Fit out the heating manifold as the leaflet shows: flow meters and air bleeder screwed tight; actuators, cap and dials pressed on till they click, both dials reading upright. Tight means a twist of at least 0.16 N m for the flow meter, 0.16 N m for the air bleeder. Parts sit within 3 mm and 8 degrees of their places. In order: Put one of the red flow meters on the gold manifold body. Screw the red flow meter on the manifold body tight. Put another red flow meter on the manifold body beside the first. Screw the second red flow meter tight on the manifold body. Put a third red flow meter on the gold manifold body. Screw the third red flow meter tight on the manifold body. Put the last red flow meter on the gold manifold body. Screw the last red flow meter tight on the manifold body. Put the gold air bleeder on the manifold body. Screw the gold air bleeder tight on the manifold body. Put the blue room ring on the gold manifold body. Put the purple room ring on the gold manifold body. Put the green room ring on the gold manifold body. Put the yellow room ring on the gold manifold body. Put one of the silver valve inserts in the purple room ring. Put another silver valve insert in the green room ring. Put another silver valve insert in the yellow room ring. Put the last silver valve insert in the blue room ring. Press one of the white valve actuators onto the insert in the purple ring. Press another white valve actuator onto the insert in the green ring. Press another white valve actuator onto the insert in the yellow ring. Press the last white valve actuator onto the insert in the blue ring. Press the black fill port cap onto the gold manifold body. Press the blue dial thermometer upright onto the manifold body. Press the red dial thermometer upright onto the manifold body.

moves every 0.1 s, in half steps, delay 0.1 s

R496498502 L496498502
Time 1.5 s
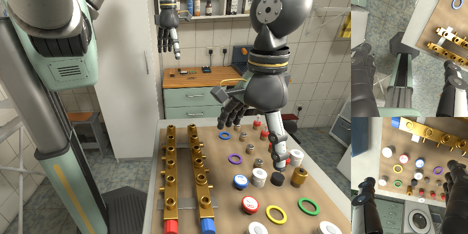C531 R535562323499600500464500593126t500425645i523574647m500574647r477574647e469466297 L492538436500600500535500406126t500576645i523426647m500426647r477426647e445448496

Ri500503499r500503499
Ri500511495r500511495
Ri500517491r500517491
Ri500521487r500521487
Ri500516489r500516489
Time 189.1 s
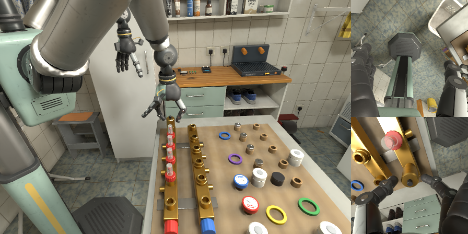C531 R489592396500600500402500521042t500470645i523602630m500529646r477602629e481483331 L443562456500600500571500429126t500576645i523426647m500426647r477426647e377472491

R496498500499394498500
R496498500499394498500
R496500502500392500500
R498500501500402500500
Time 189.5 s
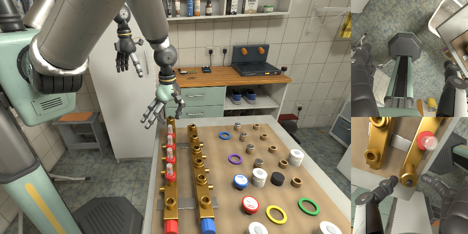C531 R489592396500600500417500444042t500470645i523602630m500529646r477603629e480481331 L443562456500600500571500429126t500576645i523426647m500426647r477426647e377472491

R497500499499438498500
hold
hold
hold
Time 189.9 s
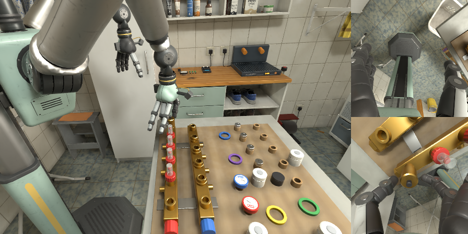C531 R489592396500600500452500412042t500470645i523602630m500529646r477603629e480480332 L443562457500600500571500429126t500576645i523426647m500426647r477426647e377472491

R498498501
Rt500501500m500498500
Rt500504500m500495500
R497498499500502500500
Rt500504500m500495500
R496498500500504500500t500504500m500495500
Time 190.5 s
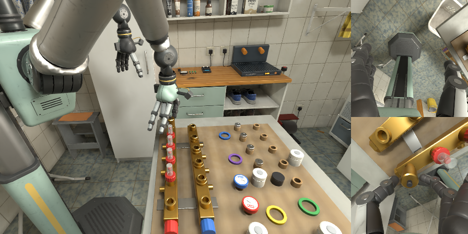C531 R489592396500600500451500413036t500472645i523602630m500526646r477603629e480480332 L443562457500600500571500429126t500576645i523426647m500426647r477426647e377472491

R496496502500510500500t500504500m500495500
R498498501500520500500t500504500m500501500
R498498501502552499500t500503499m500493498r500499501
R496498500502586499500t500511496i500497502m500479492r500495504
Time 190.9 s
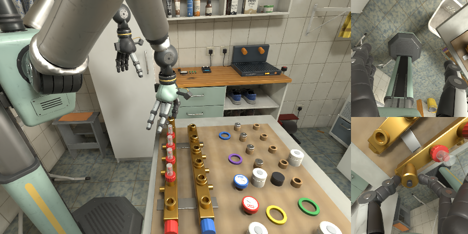C531 R489592396500600500444500417030t500475645i523602630m500523647r477603629e480481332 L443562456500600500571500429126t500576645i523426647m500426647r477426647e377472491

R497498499500602500500t500519493i500494505m500467485r500494505
R498498501501606502500t500521491i500494505m500466483r500494505
R498496501501608502500t500522491i500494505m500466483r500494505
R498496501500608500500i500494505r500494505
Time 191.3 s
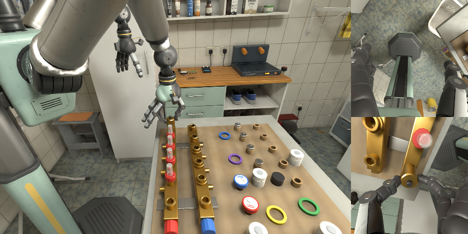C531 R489592396500600500404500473026t500477644i523598633m500521646r477597633e481483331 L443562456500600500571500429126t500576645i523426647m500426647r477426647e377472491

R498496501500608500500i500493505r500493505
R498496501500606500500t500521492i500494504r500493504
R498496501500606500500r500494504
R498496501500606500500i500496502r500494504
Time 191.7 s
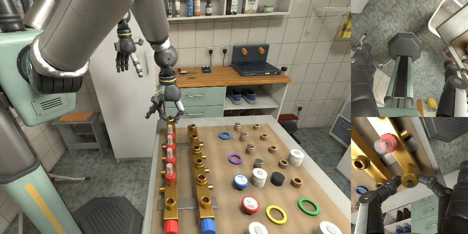C531 R489592396500600500414500551026t500477644i523590639m500521646r477589639e482485330 L443562456500600500571500429126t500576645i523426647m500426647r477426647e377472491

R498496501500606500500i500496502r500494503
R498496501500608500500i500496502r500497501
R497496499500606500500i500495502r500499500
R497496499500606500500i500495502r500497501
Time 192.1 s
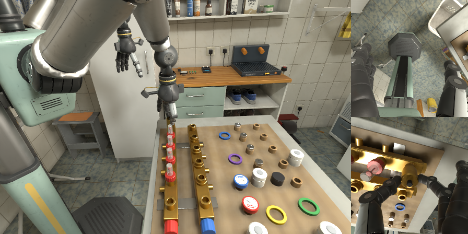C531 R489592396500600499477501597026t500477644i523585642m500521646r477582643e483486330 L443562456500600500571500429126t500576645i523426647m500426647r477426647e377472491

R499496498500606500500i500495502r500495502
R499496498502606499500
R497496499502608499500
R497496499500598500500
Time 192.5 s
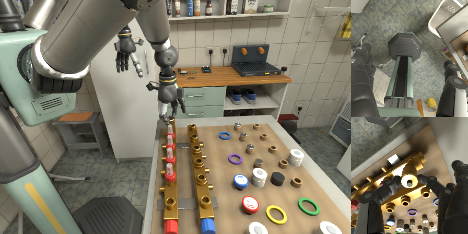C531 R489592396500600500562500578026t500477644i523579644m500521646r477578645e484489328 L443562457500600500571500429126t500576645i523426647m500426647r477426647e377472491

R499496498500560500500
R497496499500522500500
hold
hold
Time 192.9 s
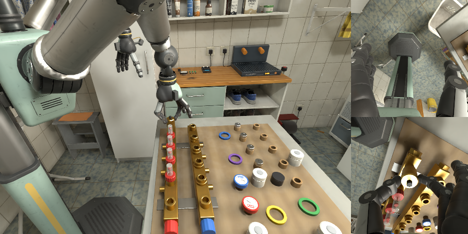C531 R489593396500600500587500550026t500477644i523579644m500521646r477578645e485490328 L443562457500600500571500429126t500576645i523426647m500426647r477426647e377472491

R497496499500498500500t500516494i500499501m500474489
R497496499500496500500t500506498i500499500m500491497
Rt500499500i500500499m500500501
R497496499499494498500i500501500m500501500
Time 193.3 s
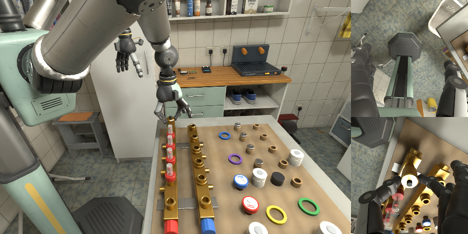C531 R489592396499600500586501551027t500476644i523578645m500522646r477578645e485490328 L443562457500600500571500429126t500576645i523426647m500426647r477426647e377472491

R497496499499490498500t500499500i500501500
R497498499500482500500m500500499
R497498499500456500500t500497500m500502500
R497498499500426500500t500494500i500508496m500506500r500508496
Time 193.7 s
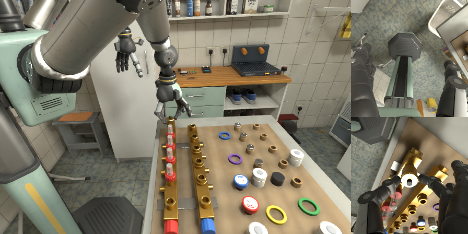C531 R489592396500600500579500561031t500475644i523579644m500524646r477578645e484489328 L443562456500600500571500429126t500576645i523426647m500426647r477426647e377472491

R496498500500412500500t500493500i500514492r500514492
R496498500500412500500t500496500i500514492m500504500r500514492
R497498499499412498500t500499500i500513491r500513492
R498498501499410498500i500511492r500510493
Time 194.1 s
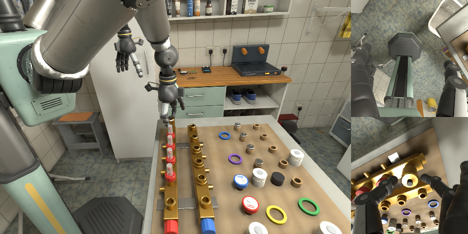C531 R489592396499600500527500596042t500469645i523592637m500529647r477591638e484488329 L443562456500600500571500429126t500576645i523426647m500426647r477426647e377472491

R498498501500410500500r500509493
R497498499500412500500i500505496
R496498500500412500500
R496500500499418498500
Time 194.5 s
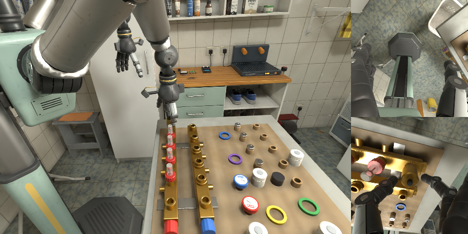C531 R489592396500600500454500589042t500469645i523602630m500529647r477602630e483486330 L443562456500600500571500429126t500576645i523426647m500426647r477426647e377472491

R496500502499446498500
hold
hold
R497498499
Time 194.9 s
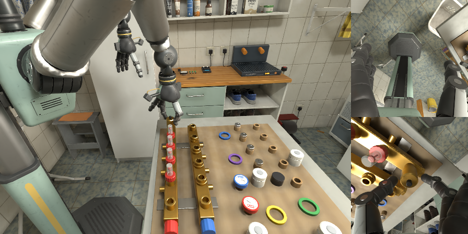C531 R489593396500600499434501575042t500469645i523602630m500529647r477602630e483485331 L443562457500600500571500429126t500576645i523426647m500426647r477426647e377472491

hold
hold
hold
R496496500
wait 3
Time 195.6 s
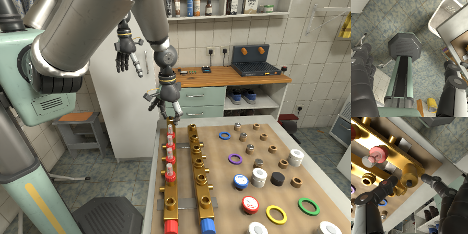C531 R489592396500600499434501575042t500469645i523602630m500529647r477602630e482485331 L443562456500600500571500429126t500576645i523426647m500426647r477426647e377472491

R497498499t500503500m500496500
R497498499500502500500t500506500m500495500
R497498499500504500500m500495500
R497498499500504500500m500495500
R497498499500508500500t500504500m500495500
R497498499500518500500t500504501m500499500
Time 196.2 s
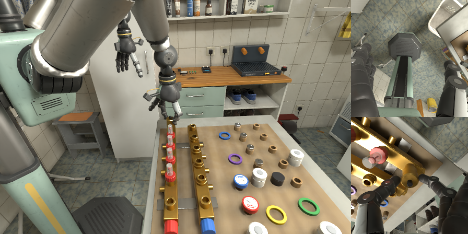C531 R489592396500600499436500577032t500474645i523602630m500524647r477602630e482485330 L443562456500600500571500429126t500576645i523426647m500426647r477426647e377472491

R497498499500552500500t500502499m500494498
R498498501502588499500t500511497i500498502m500480493r500496503
R498500501502606499500t500519492i500495505m500468486r500494505
R497498499500608500500t500521491i500492506m500466483r500494505
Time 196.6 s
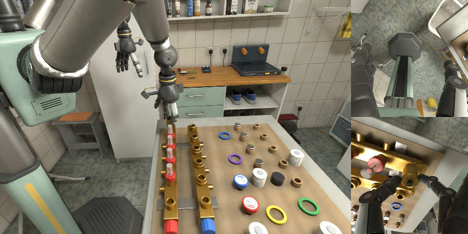C531 R489592396500600500469500595028t500477645i523602630m500522646r477601630e483486329 L443562457500600500571500429126t500576645i523426647m500426647r477426647e377472491

R497498499501608502500t500522491i500493506m500466484r500494505
R497498499501602502500i500494505r500494505
R497496499500562500500i500493504r500493505
Rr500493504
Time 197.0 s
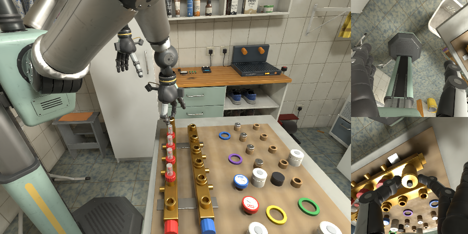C531 R489593396499600500545500589026t500477644i523594636m500521646r477594636e484488328 L443562457500600500571500429126t500576645i523426647m500426647r477426647e377472491

hold
Rr500495503
Rt500516494m500474489r500496502
Rt500506498i500503498m500491497r500500501
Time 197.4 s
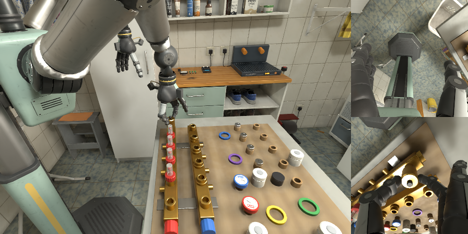C531 R489593396500600500553500585026t500477644i523584643m500521646r477586641e484488328 L443562457500600500571500429126t500576645i523426647m500426647r477426647e377472491

Rt500499500i500502499m500500501r500503499
Rm500501500
Rt500499500r500502498
Rt500499500m500500499r500503498
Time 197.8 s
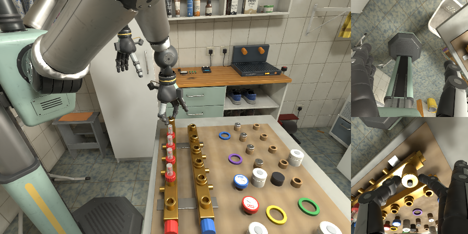C531 R489592396500600500554500584030t500476644i523585643m500524647r477588641e484488328 L443562456500600500571500429126t500576645i523426647m500426647r477426647e377472491

Rt500497500i500503498m500502500
Rt500494500i500507495m500505500r500505497
Rm500505500r500509493
Ri500511492
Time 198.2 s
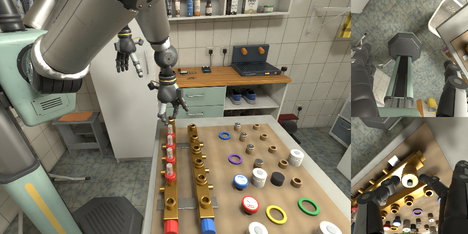C531 R489592396500600500554500584037t500472645i523587641m500527647r477590639e484488328 L443562456500600500571500429126t500576645i523426647m500426647r477426647e377472491

Rm500501500
Ri500514489r500506496
Ri500510492r500505496
R497494499
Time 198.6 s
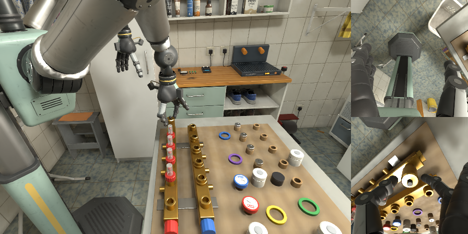C531 R489592396500600500554500584042t500469645i523598633m500529647r477596635e484488328 L443562456500600500571500429126t500576645i523426647m500426647r477426647e377472491

R497488499r500506495
R496480500
R498474501
R513462501500496500500
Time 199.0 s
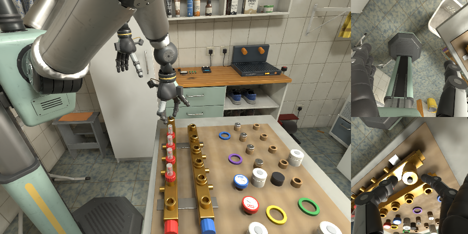C531 R489590396500600500554500584042t500469645i523602630m500529647r477602630e483487328 L443562456500600500571500429126t500576645i523426647m500426647r477426647e377472491

R529452503500490500500
R540456502500488500500
R545466503500488500500
R538486501500490500500
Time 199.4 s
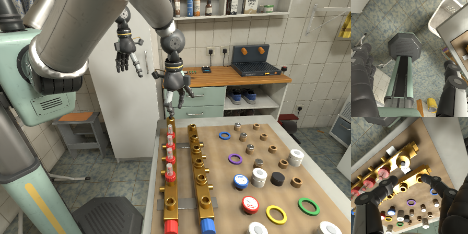C531 R496581396500600500548500588042t500469644i523602629m500529647r477602629e480484327 L443562456500600500571500429126t500576645i523426647m500426647r477426647e377472491

R527500502499492498500
hold
R500498500
R496498500500500500500
